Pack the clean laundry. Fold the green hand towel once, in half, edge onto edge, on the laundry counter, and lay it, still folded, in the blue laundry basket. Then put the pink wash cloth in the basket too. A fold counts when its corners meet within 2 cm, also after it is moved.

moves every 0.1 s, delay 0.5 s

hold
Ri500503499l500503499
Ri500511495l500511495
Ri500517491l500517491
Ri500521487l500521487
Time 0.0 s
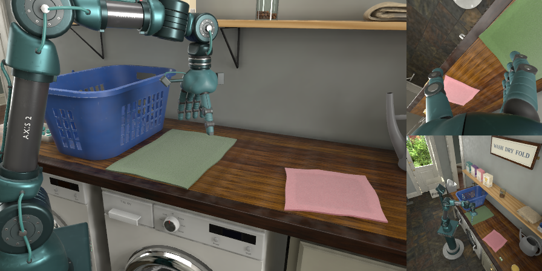C521 R501576462500600500464500593126t500424645i535574647m512574647r488574647l465574647

Ri500517489l500517489
Ri500512492l500512492
Ri500507494l500507494
Ri500504496l500504496
hold
R495504505500499500500t500504500m500496500r500496500
R488509514500498500500t500507500m500493500r500493500
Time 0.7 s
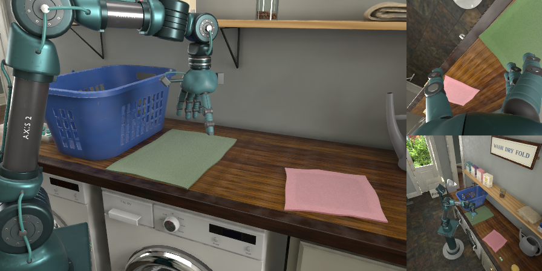C521 R501576462500600500464500593126t500424644i535597634m512574647r488574647l465597634

R480515524500496500500t500510500m500490500r500490500
R474520531501495500500t500511500m500490500r500490500
R469524535501494500500t500510499m500490499r500490499
R467525537501493500500t500508499m500489499r500489499
R467525537501493500500t500506500m500489500r500489500
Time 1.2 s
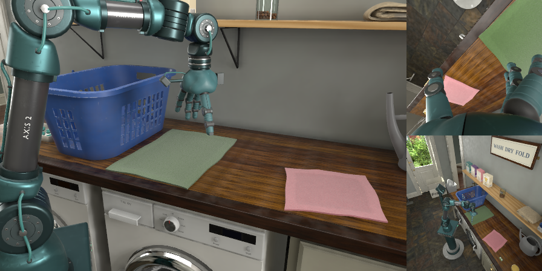C521 R500576463500600500464500593126t500425645i535602629m512573647r488573647l465602629

R467525538501494501500t500506499m500489500r500489500
R468525538502494501500t500507499m500489500r500489500
R468526537502494501500t500508499m500489500r500489500
R470532529502494500500t500509500m500488500r500488500
R475541518502495501500t500510500m500488500r500488500
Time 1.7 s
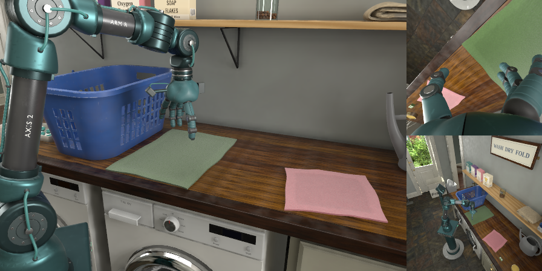C521 R487587479500600500455500589100t500438645i535602629m512557647r488557647l465602629

R483545506t500511500m500488500r500488500
R491544498t500511500m500495500r500495500
R496537494t500511500m500495500r500495500
R498529495t500510500m500498500r500498500
R499522497t500511500
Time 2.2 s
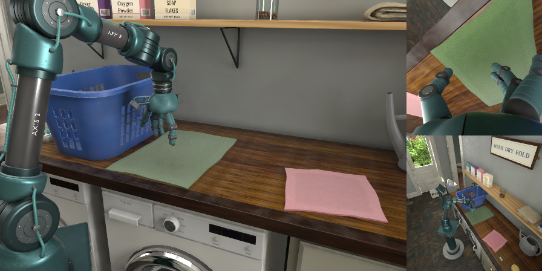C521 R470601498500600502446498584076t500446644i535602629m512541647r488541647l465602629

R500519499t500501500i500500501m500499500r500499500l500500501
R500513500t500507499i500499501m500493499r500493499l500499501
R500506500t500502500i500500501m500499500r500499500l500500501
Rt500505500
Rt500505500
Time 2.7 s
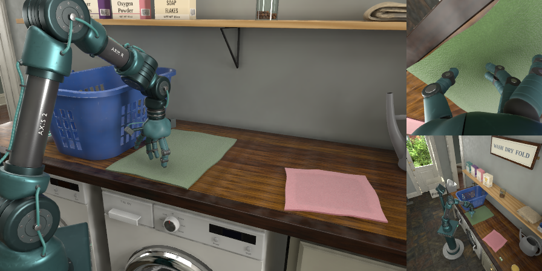C521 R465622498499600503444497583053t500459645i535602629m512530647r488530647l465602629

Rt500506499i500498502m500495499r500495499l500498502
R500502500501500501500t500512498i500494505m500490498r500490498l500494505
R500503500t500513497i500494505m500489497r500489497l500494505
R500502500501500502500t500510499i500494505m500492499r500492499l500494505
Rt500505499i500494505m500497500r500496500l500494505
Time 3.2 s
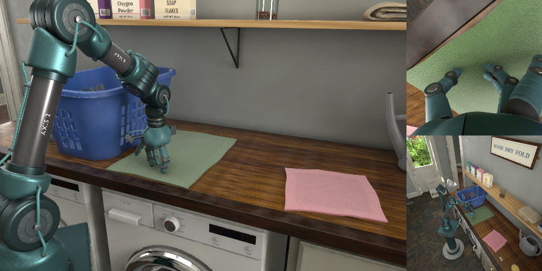C521 R465627498499600503444497583045t500465644i535603629m512527646r488528646l465603629

R498500498t500502501i500494505m500499501r500499501l500494505
R496500495t500500501i500494504m500500501l500494504
R493501489t500499501i500499501l500499501
R489501484i500503498m500500501r500500501l500503498
R486501479500500500500t500498501i500503498l500503498
R485501478i500504496r500501501l500504496
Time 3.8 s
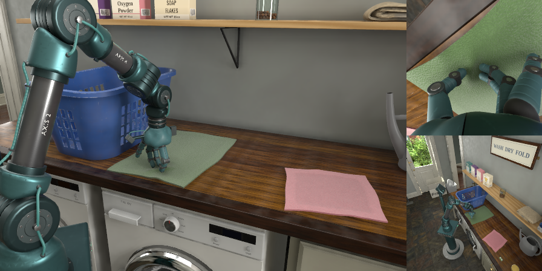C521 R465627498497600504444495583025t500475642i535596635m512517645r488517645l465596635

R486501479i500504496l500504496
R488501482t500498501i500505496l500505496
R490501485i500503498l500503498
R493501490i500502499l500502499
R496501494
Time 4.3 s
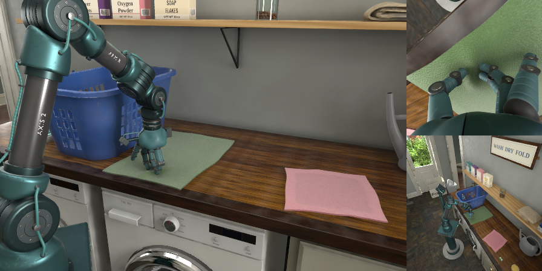C521 R460627492497600504444495582024t500475643i535594637m512518646r488518646l465594637

Rt500498501i500502498l500502498
Ri500502498l500502498
hold
hold
R500494499500502500500
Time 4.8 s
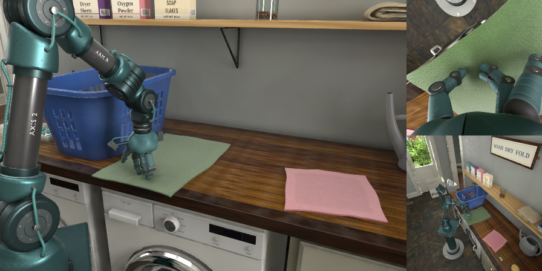C521 R455627484497600505444495582025t500475643i535599633m512518646r488518646l465599633

R501481500499504499500
R509471507500511499500
R521468518501518499500i500504496m500508500r500507500l500504496
R531475527502522499500t500495500m500511500r500511500
R523487520502515500500i500503498l500503498
R509497508501506500500t500496500
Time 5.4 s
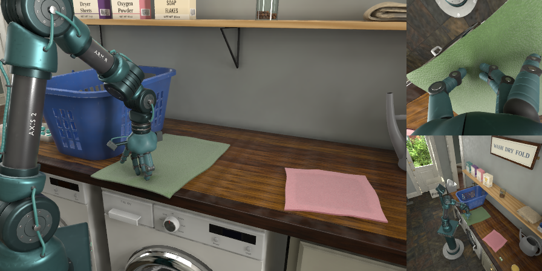C521 R454625483498600504445495584026t500474644i535598633m512518646r488518646l465598633

Ri500504496l500504496
Ri500503497l500503497
R501500501500500500500
R508499507500505500500
R518497516501511499500
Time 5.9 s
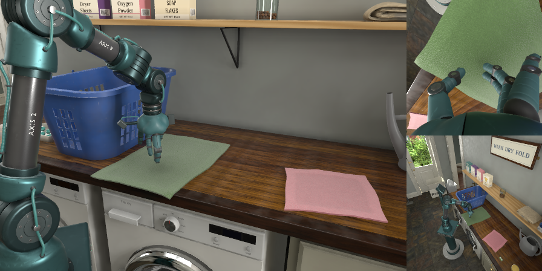C521 R464614491500600506468494595037t500471644i535598633m512527646r488527646l465598633

R531495527502518499500
R541493536503523499500
R547492542504526499500
R549492544505528499500
R550493545506529500500
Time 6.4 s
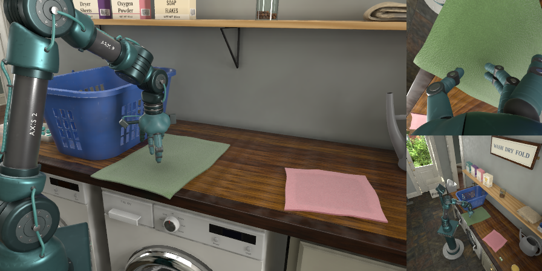C521 R466614492500600506472494596042t500469644i535602629m512529646r488529646l465602629

R550495546505528500500
R548501546503521500500
R547509548500512501500
R545516547498505501500
R540520543497501501500
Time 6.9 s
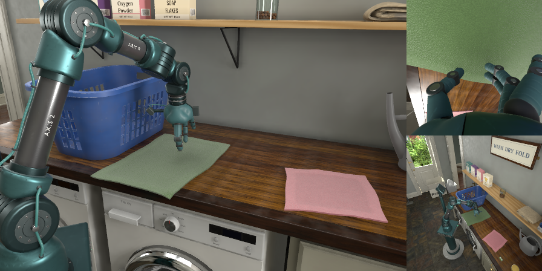C521 R487610511505599510513489599042t500469644i535602629m512529646r488529646l465602629

R531517535
R521512524499500500500
R512505513
hold
hold
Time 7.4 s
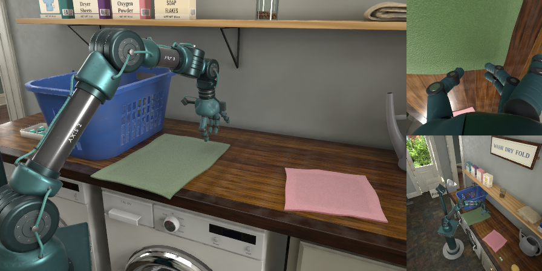C521 R511612535507599511543487589042t500469644i535602629m512529646r488529646l465602629

R500500500
hold
R502505502499499501500
R505511504497499502500
R507516504
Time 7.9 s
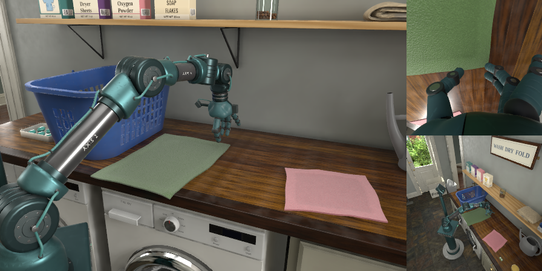C521 R522617546506599508544490589042t500469644i535602629m512529646r488529646l465602629

R506517504498500501500
R504515502
R501514501
R500508500
hold
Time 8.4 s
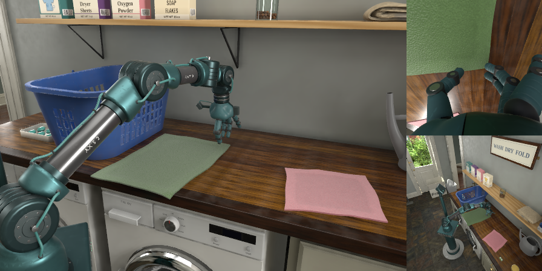C521 R523620547505600506543493590042t500469644i535602629m512529646r488529646l465602629

hold
hold
R500503500
R500504500
hold
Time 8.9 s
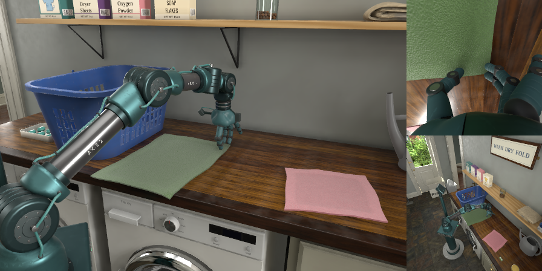C521 R524626548504600505543494590042t500469644i535602629m512529646r488529646l465602629

hold
Rt500499501
Rt500500501r500499500
Rt500504500m500496500r500496500
Rr500495500
Rt500505500m500496500
Rm500496500r500495500
Rm500496500r500495500
Rt500504500m500496500
Rt500504500m500496500r500495500
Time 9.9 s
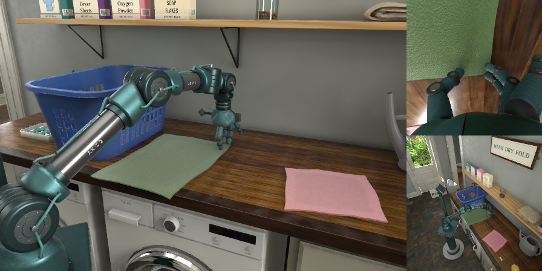C521 R524627548504600504543495590039t500470644i535602629m512527646r488527646l465602629

Rm500496500r500495500
Rt500504500m500496500
Rt500504500m500496500r500495500
Rm500496500r500495500
Rt500504500m500496500r500495500
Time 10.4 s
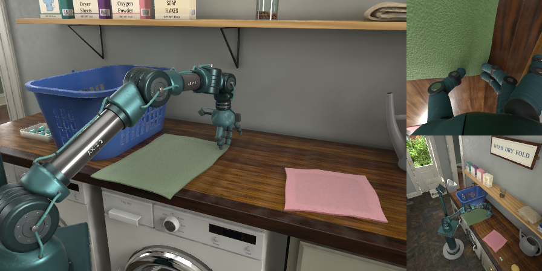C521 R524627547504600504543495590030t500473644i535602629m512522646r488521646l465602629

Rm500495500r500495500
Rt500504500m500495500r500495500
Rm500495500r500495500
Rt500499500m500495500r500495500
Rm500495500r500494500
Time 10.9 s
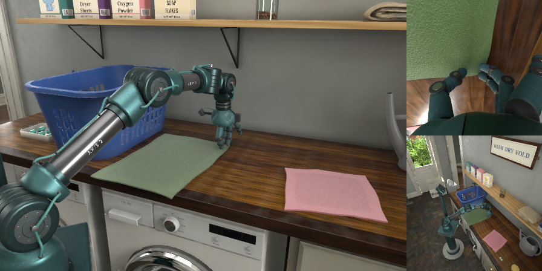C521 R524627548504600504543494590022t500475644i535602629m512517646r488514647l465602629

Rm500494499r500494499
Rm500494499r500493499
Rm500494499r500493499
Rm500495500
Rt500499500m500494499
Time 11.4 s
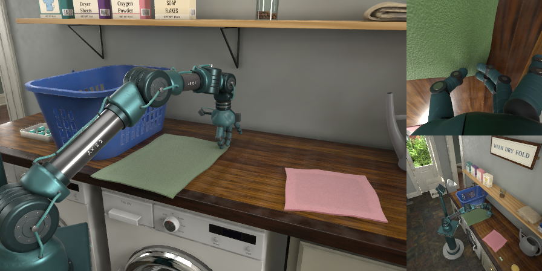C521 R524627548504600504543494590016t500476644i535602629m512512647r488509647l465602629

Rm500494499
Rm500495499r500498499
Rt500507498i500498502m500493496r500493496l500498502
Rt500517495i500495504m500486493r500486493l500495504
Rt500525491i500494505m500480489r500480489l500494505
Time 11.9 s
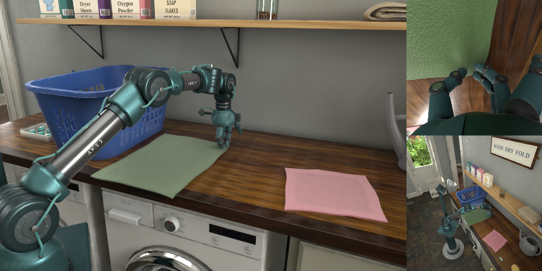C521 R524627548504600505543494590012t500475644i535602629m512507647r488503647l465602629

Rt500523491i500494505l500494505
Ri500494505l500494505
Rt500518493i500493505m500484492l500493505
Ri500493505l500493505
Ri500493504l500493504
Rt500518492i500493504m500484491l500493504
R499493498501500500500i500493504l500493504
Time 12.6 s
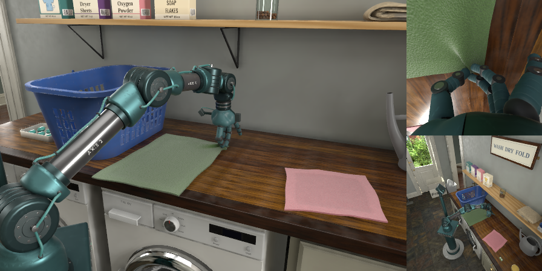C521 R524627548504600505543494590000t500483642i535597634m512500645r488493642l465597634

R498480495502500499500i500493504l500493504
R495463489503500497500t500518492i500494503l500494503
R492451483504500497500m500483491r500490494
R489446475505500497500
R485448466505500497500i500498501l500498501
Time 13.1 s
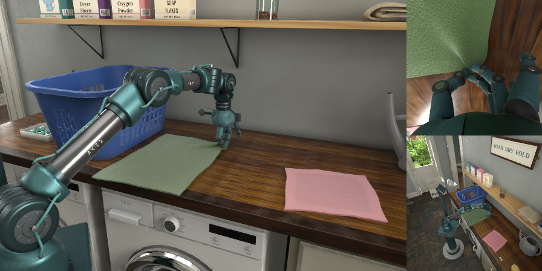C521 R524627548504600505543494590000t500483642i535587641m512500645r488492642l465587641

R481454459505500496500
R479461453504500497500
R478469449503500498500
R477476447502500498500
R476483446
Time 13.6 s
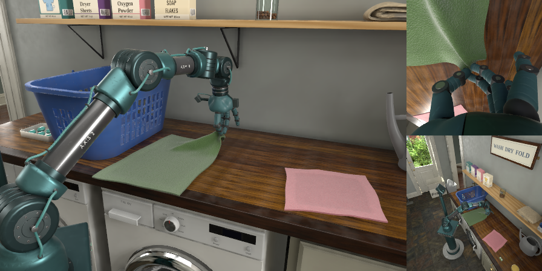C521 R521608541508599511542487590000t500483642i535579645m512500645r488492642l465579645

R477490448
R481495458
R487497471
R493499484
R498500495500499500500
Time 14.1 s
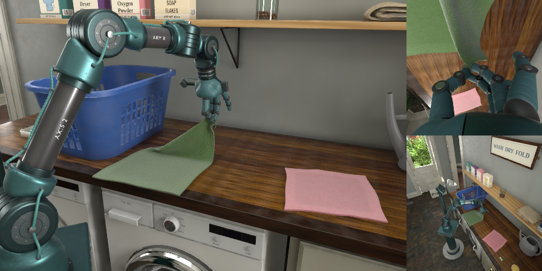C521 R510589516514597518541478588000t500483642i535578645m512500645r488492643l465578645

R500500500
hold
hold
hold
R500500500
